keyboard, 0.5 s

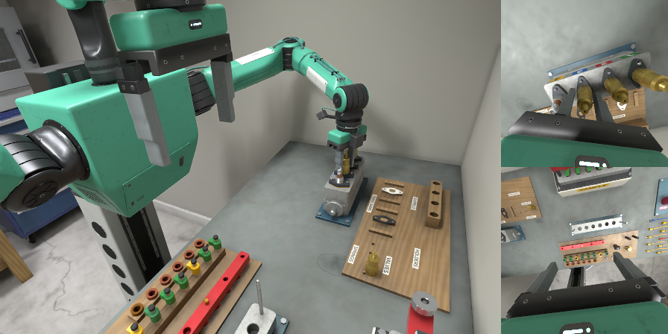R -72 117 299, 0 100 0, -49 0 -87, 110. L 247 450 750, 0 100 0, 86 0 52, 37. Base. Camera 592, -5 50 87, 100 9 0

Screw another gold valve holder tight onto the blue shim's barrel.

L> q28
